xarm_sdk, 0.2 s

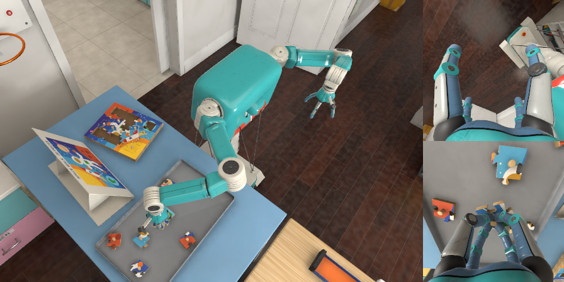R 156 -674 86, -1 0 -100, -80 60 1, 7, tips 0 -10 123, 10 0 123, 0 11 123, -11 0 123. L 369 205 211, 0 0 -100, 0 -100 0, 126, tips 0 73 123, 73 0 123, 0 -73 123, -73 0 123. Base. Camera 557 -904 1277, -34 46 -82, 76 65 5
right.set_servo_cartesian([155.7, -674.3, 86.1, 179.6, -0.2, -126.9])
right.set_gripper_position(50)
right.move_thumb(0.0, -10.0, 122.7)
right.move_index(10.3, 0.0, 123.0)
right.move_middle(0.0, 10.9, 123.1)
right.move_ring(-10.6, 0.0, 123.4)
left.set_servo_cartesian([368.7, 204.7, 211.1, -180.0, 0.1, 0.0])
left.set_gripper_position(850)
left.move_thumb(0.0, 72.7, 123.1)
left.move_index(72.8, 0.0, 123.1)
left.move_middle(0.0, -72.8, 123.1)
left.move_ring(-72.8, 0.0, 123.1)
base.move(0.0, 0.0, 0.0)

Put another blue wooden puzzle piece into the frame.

right.set_servo_cartesian([102.2, -635.4, 87.0, 179.5, -0.2, -117.4])
right.set_gripper_position(0)
right.move_thumb(0.0, -4.7, 119.8)
right.move_index(2.0, 0.0, 119.0)
right.move_middle(0.0, 1.9, 118.4)
right.move_ring(-1.6, 0.0, 118.7)
left.set_servo_cartesian([368.4, 204.6, 211.2, -180.0, 0.1, 0.0])
base.move(-0.2, 0.0, 0.0)
